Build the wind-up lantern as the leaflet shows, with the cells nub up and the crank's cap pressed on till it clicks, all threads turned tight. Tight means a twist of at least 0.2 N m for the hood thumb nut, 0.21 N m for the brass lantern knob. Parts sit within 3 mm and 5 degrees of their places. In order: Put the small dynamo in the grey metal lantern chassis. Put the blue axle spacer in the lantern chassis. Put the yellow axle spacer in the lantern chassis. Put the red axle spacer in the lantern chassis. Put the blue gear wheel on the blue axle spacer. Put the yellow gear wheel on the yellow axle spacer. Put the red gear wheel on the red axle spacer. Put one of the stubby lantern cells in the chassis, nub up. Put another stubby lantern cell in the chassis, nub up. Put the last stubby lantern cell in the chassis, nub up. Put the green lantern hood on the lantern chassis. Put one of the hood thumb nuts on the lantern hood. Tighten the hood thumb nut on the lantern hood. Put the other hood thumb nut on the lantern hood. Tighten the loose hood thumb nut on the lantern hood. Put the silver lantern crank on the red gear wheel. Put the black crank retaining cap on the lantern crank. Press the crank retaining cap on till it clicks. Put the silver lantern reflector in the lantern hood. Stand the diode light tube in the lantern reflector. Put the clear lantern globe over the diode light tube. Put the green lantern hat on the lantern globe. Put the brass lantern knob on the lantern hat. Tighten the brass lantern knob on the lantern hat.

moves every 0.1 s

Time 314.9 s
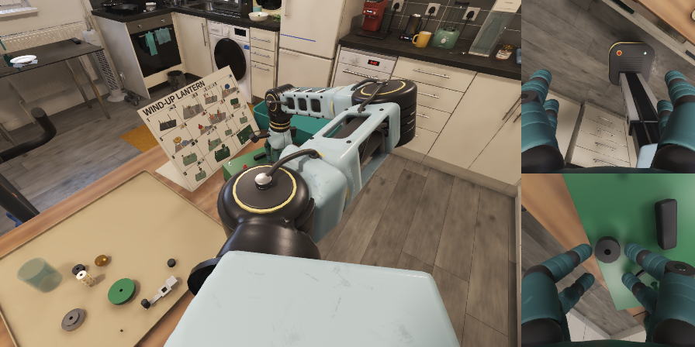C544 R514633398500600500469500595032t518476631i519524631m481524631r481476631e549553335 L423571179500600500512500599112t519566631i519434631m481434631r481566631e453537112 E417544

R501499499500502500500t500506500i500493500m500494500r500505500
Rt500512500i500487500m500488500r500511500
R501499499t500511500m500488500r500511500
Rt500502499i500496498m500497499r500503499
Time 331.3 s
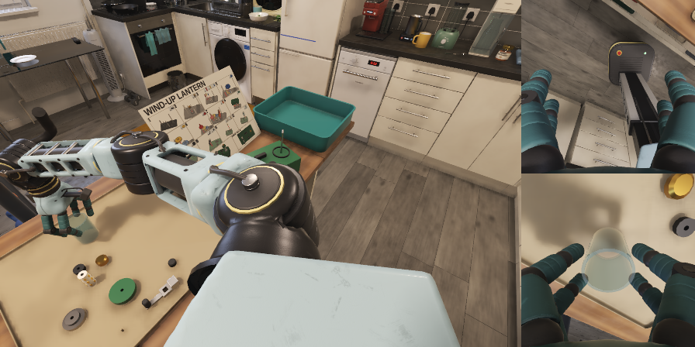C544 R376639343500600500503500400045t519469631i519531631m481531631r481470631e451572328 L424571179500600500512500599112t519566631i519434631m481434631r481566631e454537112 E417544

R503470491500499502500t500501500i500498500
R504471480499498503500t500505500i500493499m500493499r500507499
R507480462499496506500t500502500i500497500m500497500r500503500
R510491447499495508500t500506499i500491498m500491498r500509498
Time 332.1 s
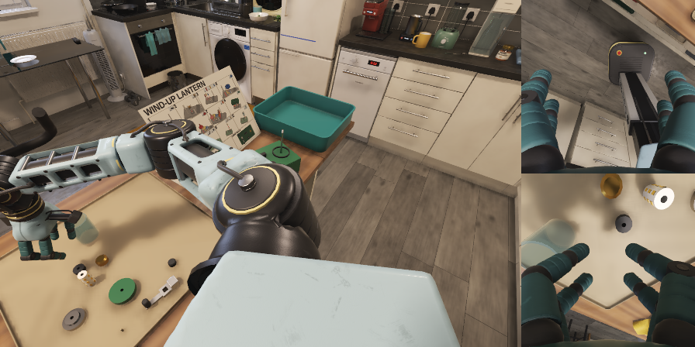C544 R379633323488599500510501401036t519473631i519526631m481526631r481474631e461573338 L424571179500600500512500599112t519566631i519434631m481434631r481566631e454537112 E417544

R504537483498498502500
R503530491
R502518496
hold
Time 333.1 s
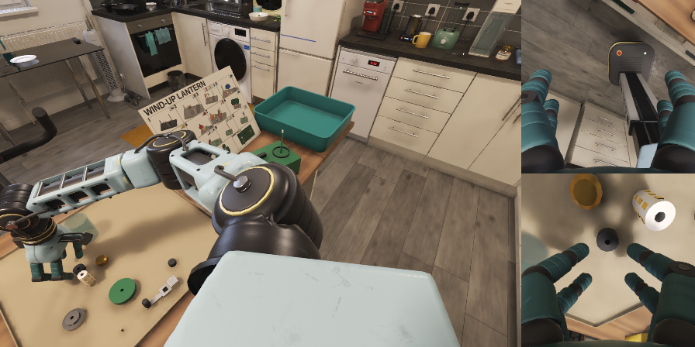C544 R380646317486599498512499401038t519473632i519527631m481527631r481473631e461577336 L424571179500600500512500599112t519566631i519434631m481434631r481566631e454537112 E417544

R501508498501490501500
R501513498501489501500
R502515499500492500500
R502512499500496500500
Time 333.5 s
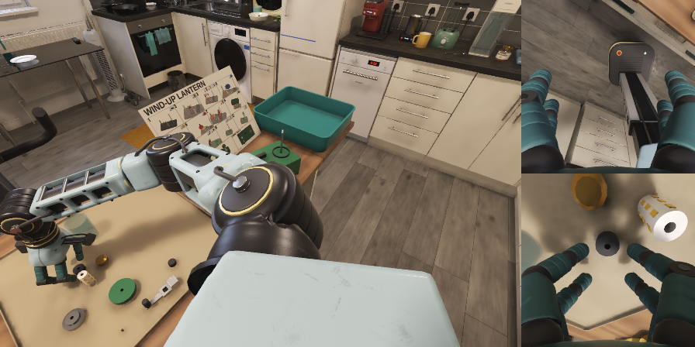C544 R380649317485599497522500402038t519473632i519527631m481527631r481473631e461579336 L424571179500600500512500599112t519566631i519434631m481434631r481566631e454537112 E417544

hold
hold
Rt499507499i500494500m500494500r500506500
R501499500t499513499i500488500m500488500r500512500
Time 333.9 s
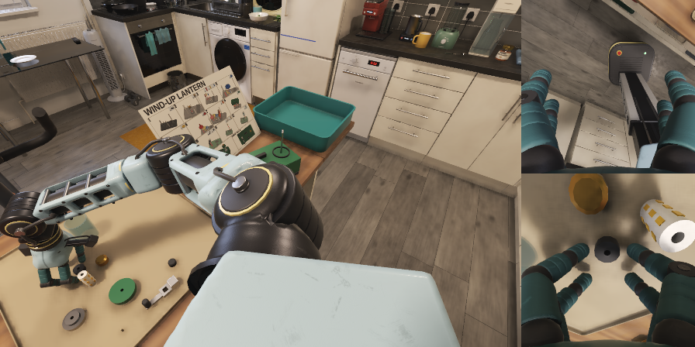C544 R380651317485599497523500403037t519473632i519527631m481527631r481473631e461579335 L424571179500600500512500599112t519566631i519434631m481434631r481566631e454537112 E417544

Rt500513500i500488500m500488500r500512500
Rt500507500i500489500m500489500r500511500
Rt500502498i500495497m500497498r500503498
Rt500505496i500488494m500494496r500506496
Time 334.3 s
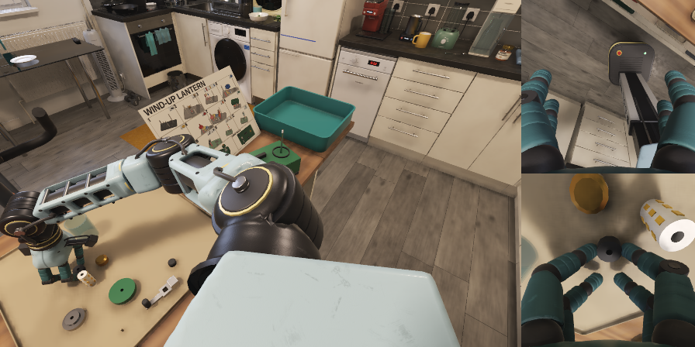C544 R380651317485599497523500403022t518482632i519520632m481514631r481487631e461579335 L424571179500600500512500599112t519566631i519434631m481434631r481566631e454537112 E417544

Rt500509495i500484492m500491494r500509494
Ri500485494m500492496r500508496
Rt500511497i500484495m500493498r500507498
hold
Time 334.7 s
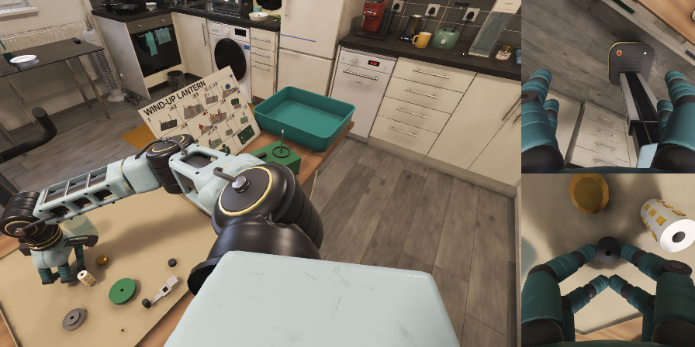C544 R380651317485599497523500403021t518482630i519519630m481507626r481493626e461579335 L424571179500600500512500599112t519566631i519434631m481434631r481566631e454537112 E417544

Rr500503499
Rt500507498i500488496m500502501r500498501
Rt500504499i500492498m500506502r500494502
hold
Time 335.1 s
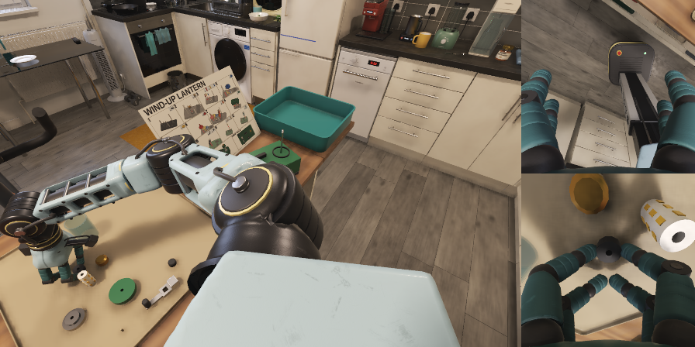C544 R380651317485599497523500403021t518482631i519520631m481510628r481491628e461579335 L424571179500600500512500599112t519566631i519434631m481434631r481566631e454537112 E417544

Rm500504501
hold
hold
R503484501500498500500
R507468504500494500500
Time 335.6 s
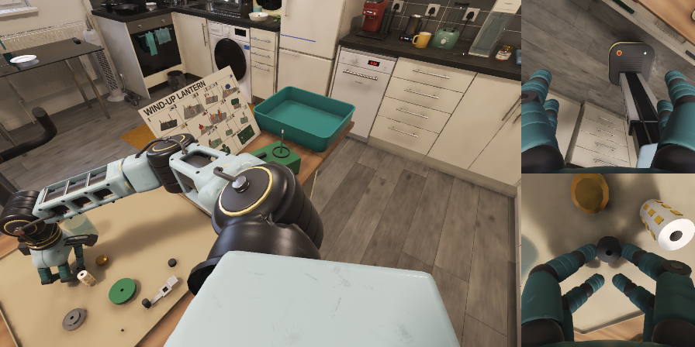C544 R380649317485599497524500403022t518482631i519520631m481512629r481488629e461579336 L424571179500600500512500599112t519566631i519434631m481434631r481566631e454537112 E417544

R518453513500482500500
R532449522500468500500t500506499i500490497m500498500r500502500
R546453533500454500500t500507498i500488496m500496499r500504499
R557461541500444500500t500508497i500486495m500495498r500505498
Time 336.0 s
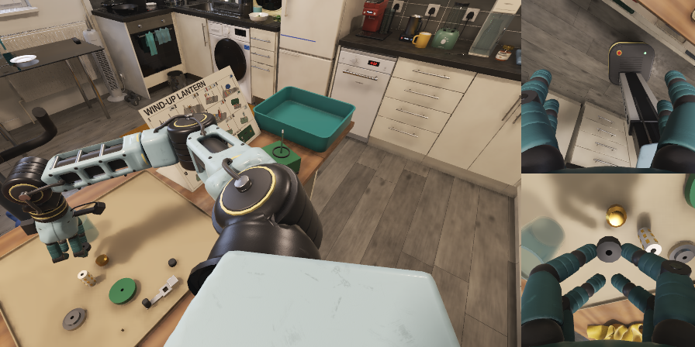C544 R390634324487599492556501417021t518482631i519520631m481510628r481490628e470572344 L424571179500600500512500599112t519566631i519434631m481434631r481566631e454537112 E417544

R564470546500439499500t500509497i500485495m500495498r500505498
R567477548500437499500t500510497i500483494m500495498r500505498
R568483549500436499500t500510496m500495498r500504498
R568487550500436499500
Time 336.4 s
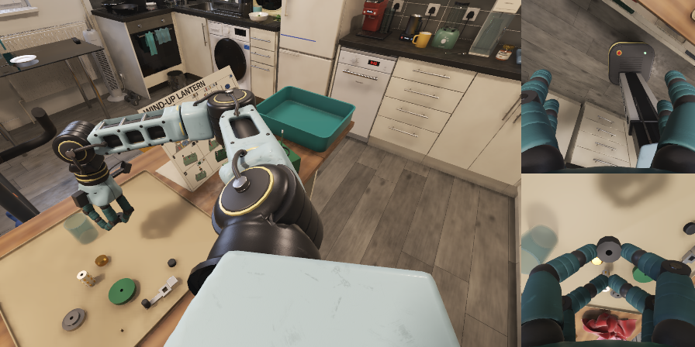C544 R408627337493599487593501463021t518483631i519519631m481507627r481493627e487565352 L424571179500600500512500599112t519566631i519434631m481434631r481566631e454537112 E417544

R568490551500436499500
R568492552500436499500
R568493553500437499500
R567495554500437499500
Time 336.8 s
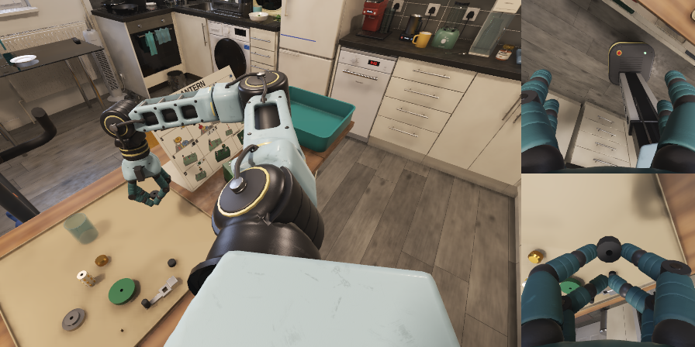C544 R432625355505599486592501539020t518483630i519519631m481506627r481493627e502557354 L423571179500600500512500599112t519566631i519434631m481434631r481566631e453537112 E417544

R566496555500438499500
R565497556500438499500e534482496
R564498558501438499500e533484494
R563499558501438500500
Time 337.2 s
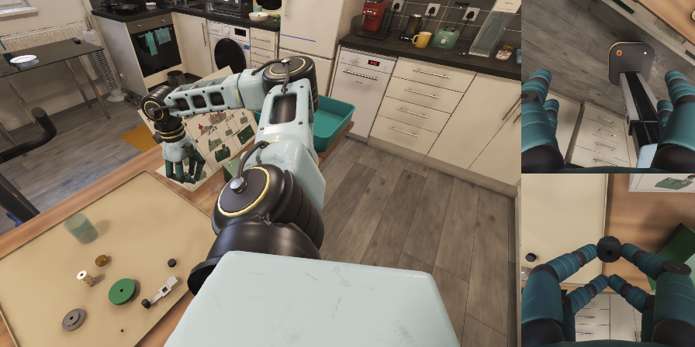C544 R450624371512599492554501584020t518483630i519520631m481506627r481493627e514551353 L423571179500600500512500599112t519566631i519434631m481434631r481566631e453537112 E417544

R563501559501438500500
R561502559501438499500
R557503557501440499500
R552505553501444499500
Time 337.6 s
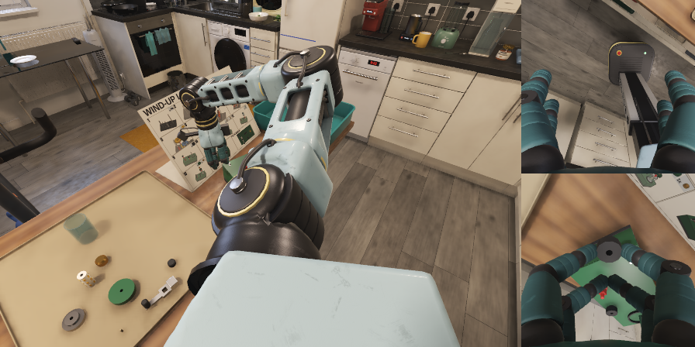C544 R471625392514599502481501598020t518483630i519520631m481506627r481493627e522546351 L423571179500600500512500599112t519566631i519434631m481434631r481566631e453537112 E417544

R542507543501454500500
R532509532501465500500
R519507519501478500500
Ri500482493
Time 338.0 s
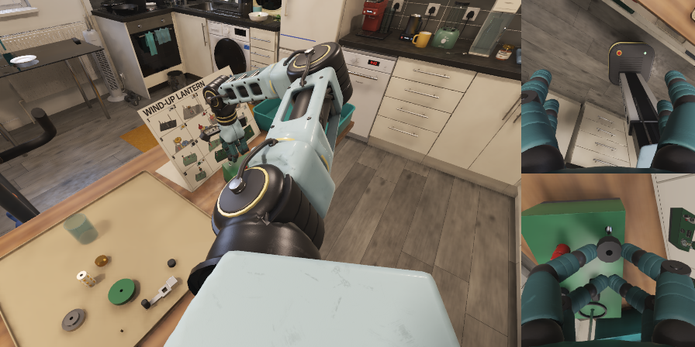C544 R480628402512599507448500585020t518483630i519520631m481506627r481493627e525545349 L423571179500600500512500599112t519566631i519434631m481434631r481566631e453537112 E417544

hold
Rt500506499i500487496m500502501r500499501
R501499499t500503499i500491497m500506502r500495502
Rr500495502
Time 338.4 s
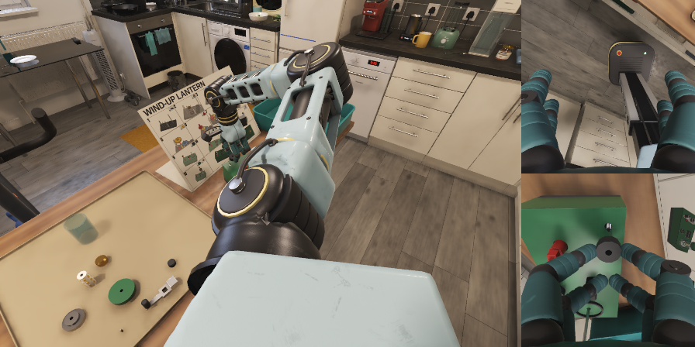C544 R481628403512599508444500583022t518482631i519519631m481509628r481491628e525545349 L423571179500600500512500599112t519566631i519434631m481434631r481566631e453537112 E417544

R498500497t500505499i500492497
R492502493e499505501
R490503491
hold
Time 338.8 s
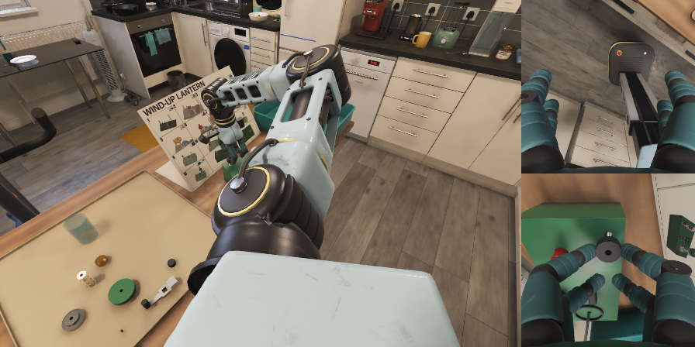C544 R479629402512599508444500583022t518482631i519519631m481512629r481488629e525546350 L423571179500600500512500599112t519566631i519434631m481434631r481566631e453537112 E417544

hold
hold
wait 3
R500499499
R500499498
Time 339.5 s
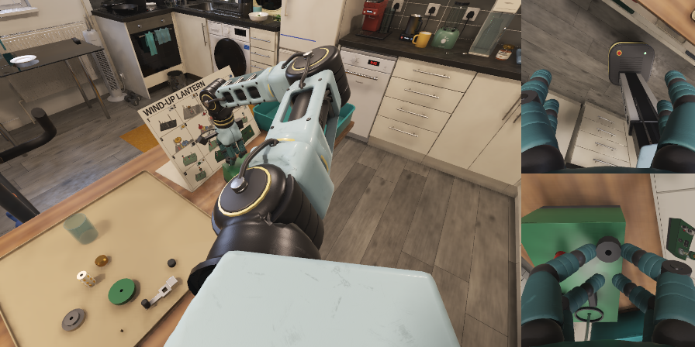C544 R478629401512599508444500583022t518482631i519519631m481512629r481488629e525546350 L423571179500600500512500599112t519566631i519434631m481434631r481566631e453537112 E417544

R500499497
hold
hold
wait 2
R501499500
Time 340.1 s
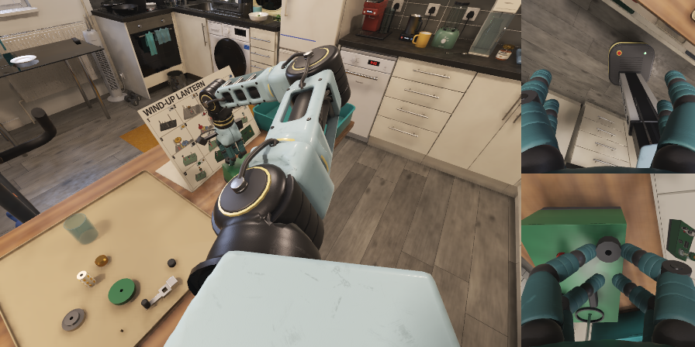C544 R478629401512599508444500583022t518482631i519519631m481512629r481488629e525546350 L423571179500600500512500599112t519566631i519434631m481434631r481566631e453537112 E417544

R501500501
R501502501
R501504500
R501505499
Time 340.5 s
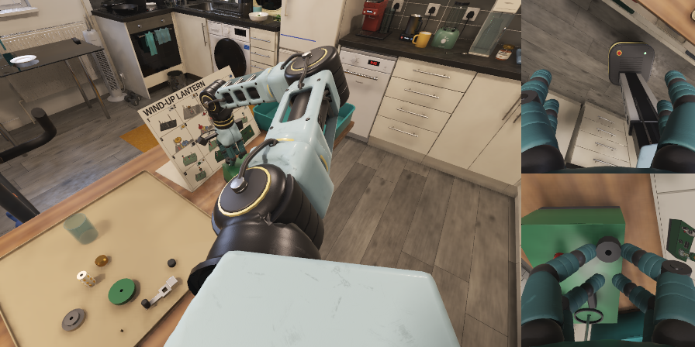C544 R478630401512599508444500583022t518482631i519519631m481512629r481488629e524546350 L423571179500600500512500599112t519566631i519434631m481434631r481566631e453537112 E417544

R501506499
hold
hold
hold
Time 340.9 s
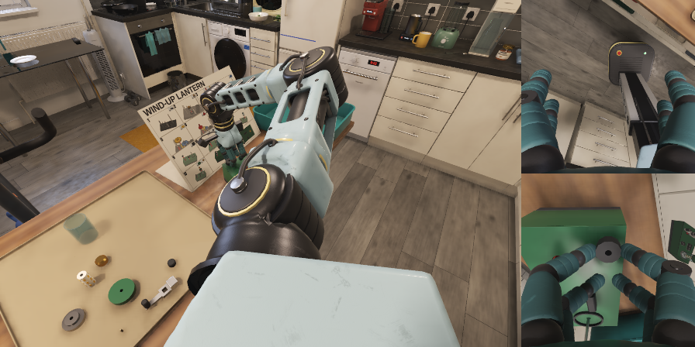C544 R478632401512599508444500583022t518482631i519519631m481512629r481488629e524547350 L423571179500600500512500599112t519566631i519434631m481434631r481566631e453537112 E417544

R502500496500524500500t500507497i501491497m500498499r500502499
R503500492500548500500t500509497i501487496m500495498r500505498
R502500490500567500500t500509497m500494498
R500500489500574500500t500510497i501485495m500494498r500505498
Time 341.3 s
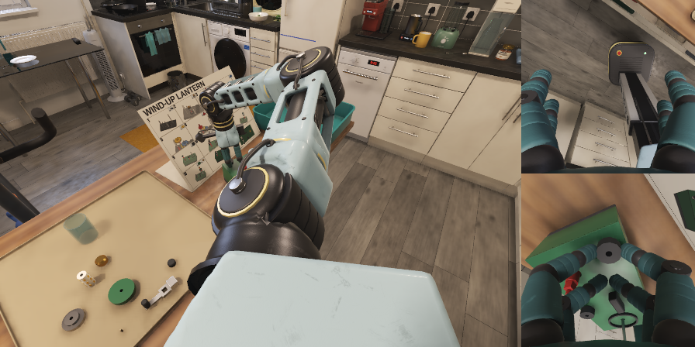C544 R479632399515599501490500600020t518483631i519519631m481508627r481492627e522547351 L423571179500600500512500599112t519566631i519434631m481434631r481566631e453537112 E417544

R498499489500577500500t500511496i501482493m500494497r500506497e495504502
R497499489500578500500t500513495i501480492m500492496r500508496e498504501
R495499490500578500500t501515494i500477490m500491495r500510495e499504501
R493499492500577500500t501516493i500474489m500489494r500512494
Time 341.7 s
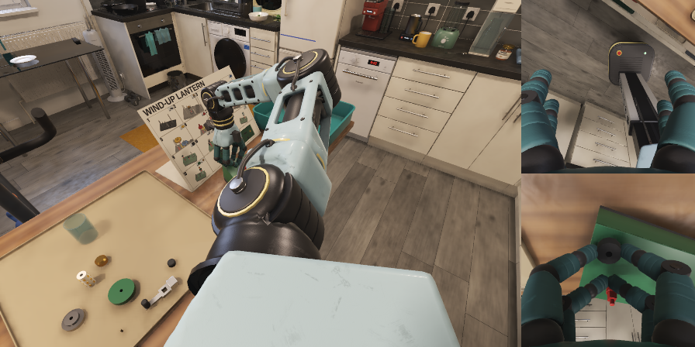C544 R477632396510599490569500573019t518483630i519519631m481506626r481494626e521548351 L423571179500600500512500599112t519566631i519434631m481434631r481566631e453537112 E417544

R491499494500577500500t501518492i500472486m500486492r500514492
R490499496500577500500
R490499498500578500500m500487493
R490499501500578500500
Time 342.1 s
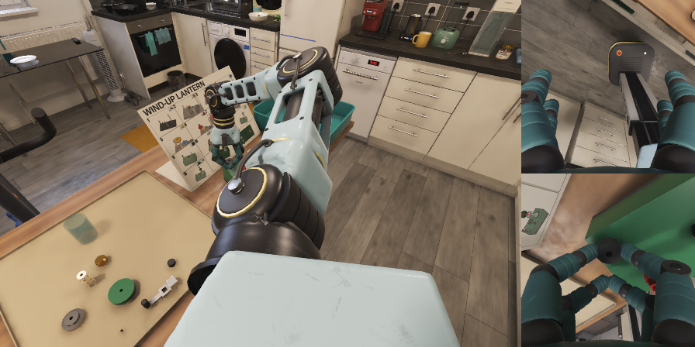C544 R474632395500599486600500496018t519484630i519519631m481506626r481495626e521547351 L423571179500600500512500599112t519566631i519434631m481434631r481566631e453537112 E417544

R490499503500578500500e506495497
R491499505500578501500e508496497
R493499507500578501500
R495499509500577501500
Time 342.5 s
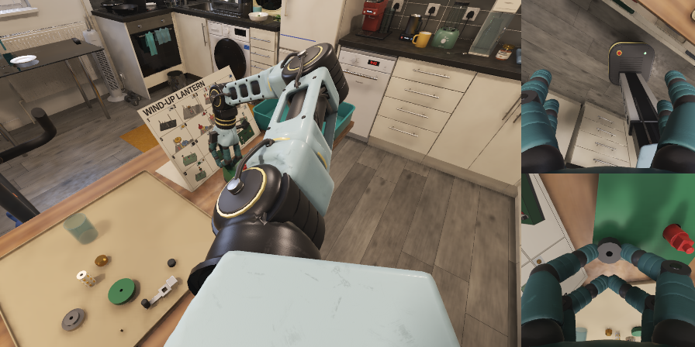C544 R471632396490599490570500428018t519484630i519519631m481506626r481495626e523545350 L423571179500600500512500599112t519566631i519434631m481434631r481566631e453537112 E417544

R497499510500577501500
R499499510500577501500
R501499510500578501500
R504499510500578500500e498488498
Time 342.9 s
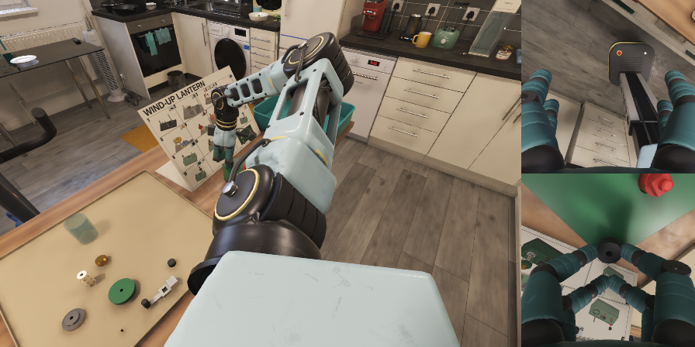C544 R470632400485599501492500400018t519484630i519519631m481506626r481495626e524541349 L423571179500600500512500599112t519566631i519434631m481434631r481566631e453537112 E417544

R506499509500577500500e496490499
R508499508500577500500
R509499506500577501500
R510499504500578501500
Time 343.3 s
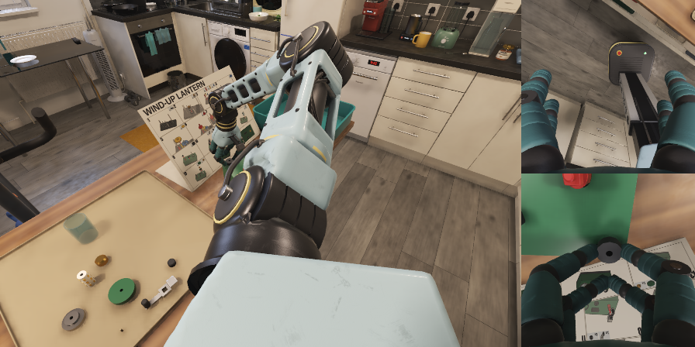C544 R472632403493599513414500449018t519484630i519519631m481506626r481495626e522538349 L423571179500600500512500599112t519566631i519434631m481434631r481566631e453537112 E417544

R511499502500578500500e490493501
R511499500500574500500t500513495i501478491m500490495r500510495
R508499499500553500500t500504499i500492498m500497499r500503499
R505499499500525500500t500499500i500501500m500501500r500499500
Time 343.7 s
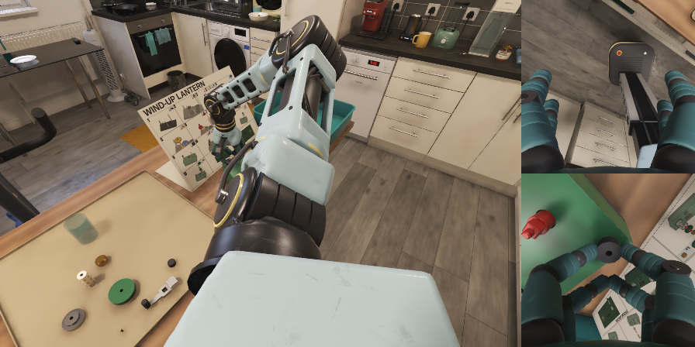C544 R475632403502599515401500516019t519483630i519519631m481506626r481494627e519536349 L423571179500600500512500599112t519566631i519434631m481434631r481566631e453537112 E417544

R499499498500486500500t500497500i500503500m500503500r500497500
R495500496500455500500t500496500i500505500m500505500r500495500
R493500494500434500500t500494500i500506500m500511502r500489502
R494500492500425500500i500505500m500512503r500487503
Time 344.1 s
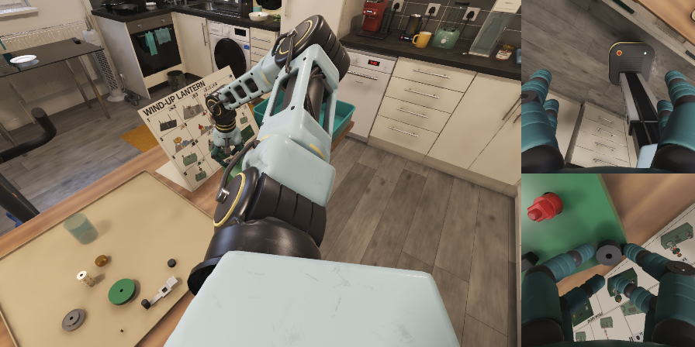C544 R474632402497599514403500476031t519477631i519524631m481514628r481487628e520536349 L423571179500600500512500599112t519566631i519434631m481434631r481566631e453537112 E417544

R495499492501422500500t500498500i500501500m500511503r500489503e515509498
R496499493501421501500i500499500r500492502
R497499493500421501500m500505502
R498500494500421500500r500497501
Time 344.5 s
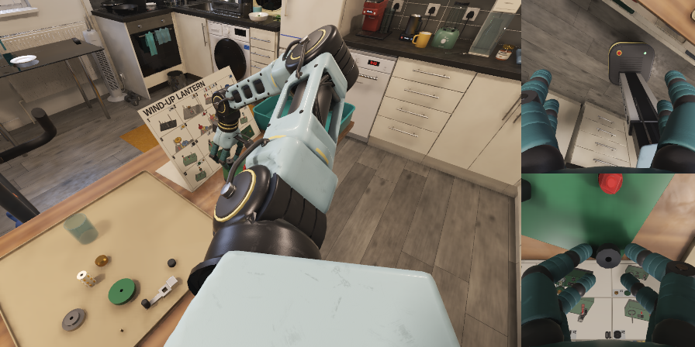C544 R472632400487599506456500410032t519476631i519525631m481523630r481477630e524539348 L423571179500600500512500599112t519566631i519434631m481434631r481566631e453537112 E417544

R499500493500421500500
R500499493501421500500
R502499493501421501500e498516504
R503498493500421501500
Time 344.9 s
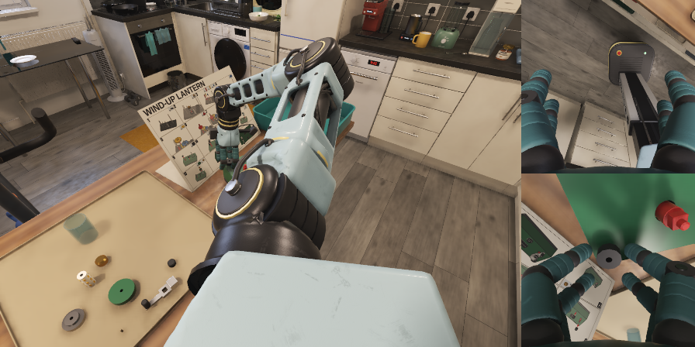C544 R472632398486599495530500405032t519476631i519524631m481524631r481476631e525543349 L423571179500600500512500599112t519566631i519434631m481434631r481566631e453537112 E417544

R505499494500421500500
R505499495500421500500
R506499496500421500500
R506499497500421501500
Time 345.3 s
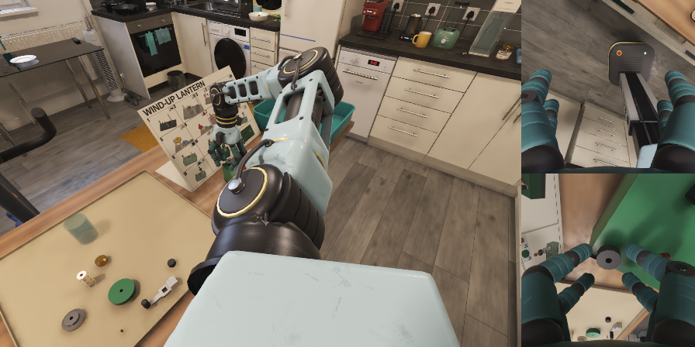C544 R474632397496599485596500472032t519476631i519524631m481524631r481476631e522547351 L423571179500600500512500599112t519566631i519434631m481434631r481566631e453537112 E417544

R507499498500421500500
R507499499501421500500e495505502
R507499501501421500500e498505501
R506499502500421500500
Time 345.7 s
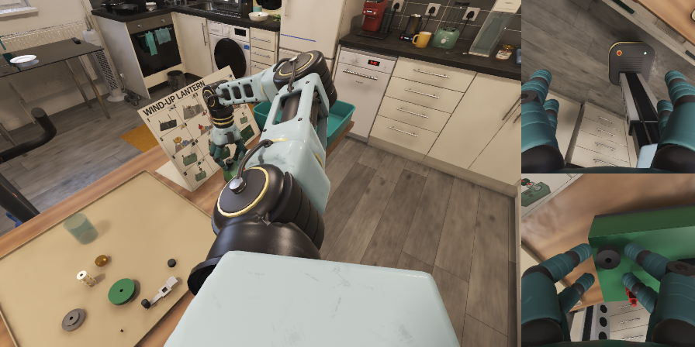C544 R476632397507599487589500546032t519476631i519524631m481524631r481476631e520549352 L423571179500600500512500599112t519566631i519434631m481434631r481566631e453537112 E417544

R505499504500421500500
R504499505500421500500
R504499505500421500500
R505498506500421500500
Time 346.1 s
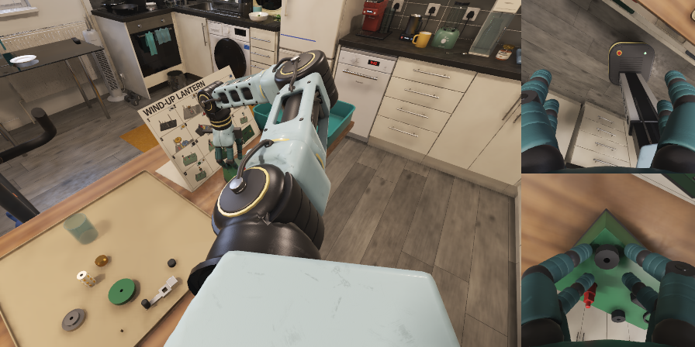C544 R477632399514599497521500598032t519476631i519524631m481524631r481476631e520548351 L423571179500600500512500599112t519566631i519434631m481434631r481566631e453537112 E417544

R504498507500421500500e511496496
R503498508500425500500e513497495
R501498506500445500500
hold
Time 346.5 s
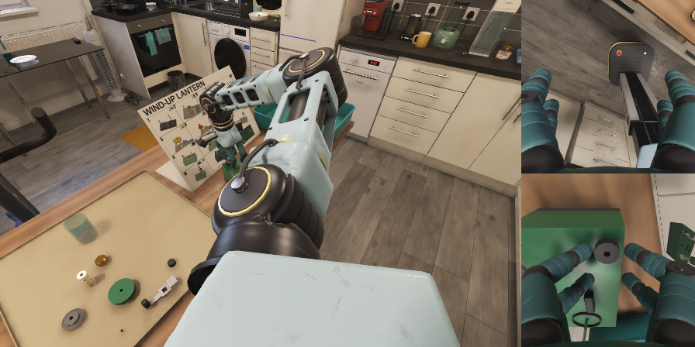C544 R478632402512599509440500580032t519476631i519524631m481524631r481476631e523547350 L423571179500600500512500599112t519566631i519434631m481434631r481566631e453537112 E417544

R501499501500488500500
hold
hold
hold
R502499499500501500500t500511500i500488500m500488500r500511500
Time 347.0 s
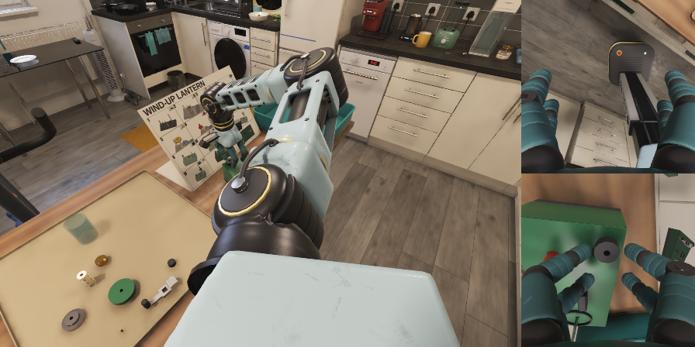C544 R478632402511599509435500576032t519476631i519524631m481524631r481476631e524547350 L423571179500600500512500599112t519566631i519434631m481434631r481566631e453537112 E417544

R502499498500506500500
R503499496500526500500t500510500i500489500m500489500r500511500
R503499493500549500500t500503498i500494497m500496497r500504498
R503500491500567500500t500510495i500483492m500488493r500512494
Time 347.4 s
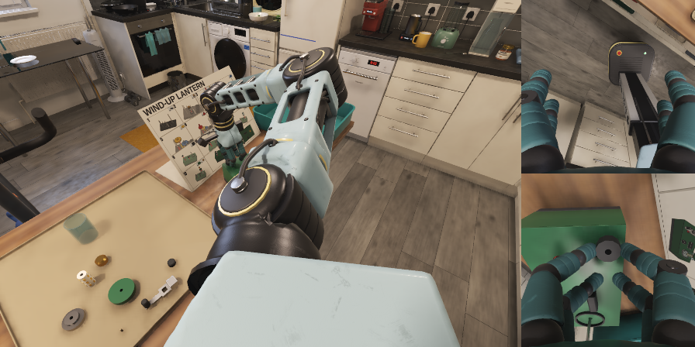C544 R478631401513599507453500588021t519482632i519519632m481512631r481487631e523547351 L423571179500600500512500599112t519566631i519434631m481434631r481566631e453537112 E417544

R502500489500576500500t500516491i500474485m500480487r500520488
R501499488500578500500t500517492i500475487m500482490
R498498488500579500500t500520492i500473487m500484492r500516492e498504501
R496498489500579500500r500515492
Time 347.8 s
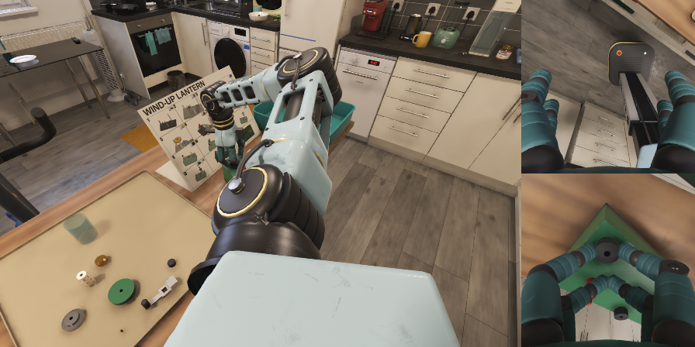C544 R479632398514599496524500597018t519482630i519516630m481505626r481494626e521547351 L423571179500600500512500599112t519566631i519434631m481434631r481566631e453537111 E417544

R494498490500579500500
R492498493500579500500i500472486
R491498495500579500500
R490498497500579500500
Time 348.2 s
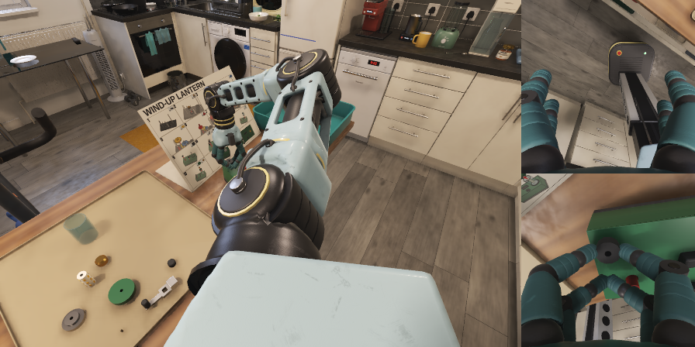C544 R476632395505599486594500534018t519483630i519517631m481505627r481494627e521548351 L423571179500600500512500599112t519566631i519434631m481434631r481566631e453537112 E417544

R490498499500579500500e507497497
R490498502500579500500
R491498504500579500500
R493498506500579501500
